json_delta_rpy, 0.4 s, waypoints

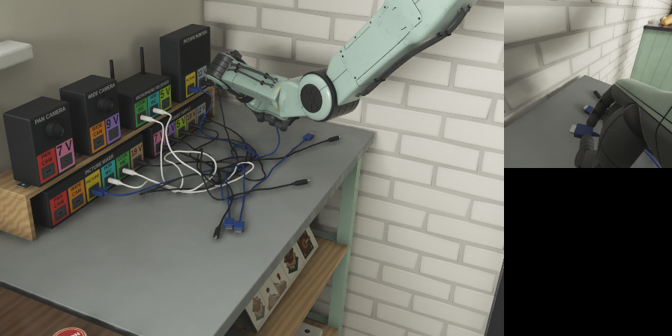R 564 -415 49, 18 -51 -84, -95 -32 0, 6, tips 22 38 128, 24 72 131, 8 53 77, -14 51 69. Base. Camera -47 1004 707, 39 -80 -46, -90 -45 2

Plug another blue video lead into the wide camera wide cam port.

{"arm": {"position": {"x": 18.1, "y": 76.0, "z": 30.0}, "rotation": {"roll": 0.1, "pitch": 0.3, "yaw": 11.7}, "grip": 0.00, "thumb": {"thumb_x": 4.0, "thumb_y": 27.2, "thumb_z": -16.1}, "index": {"index_x": 6.1, "index_y": -27.0, "index_z": -18.9}, "middle": {"middle_x": 0.0, "middle_y": 0.0, "middle_z": -1.4}, "ring": {"ring_x": 0.0, "ring_y": 0.6, "ring_z": -2.0}}, "base": {"forward": 0.1, "left": 0.0, "turn_left": 0.0}}
